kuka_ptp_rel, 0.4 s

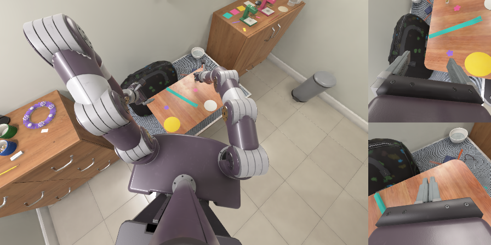R joints -13 76 14 53 131 17 37, 703 12 341, 67 39 -64, 50 -87 -1, 5. L joints 36 20 25 134 -52 -42 143, 398 286 478, 66 -17 -73, -64 -64 -43, 94. Torso joints 721. Camera -1 9 1101, 36 5 -93, 14 -99 0

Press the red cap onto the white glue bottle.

R: PTP_REL {A1 0.21, A2 0.76, A3 -0.49, A4 -0.40, A5 -0.51, A6 -0.14, A7 0.62}
R: GRIP(5.2)
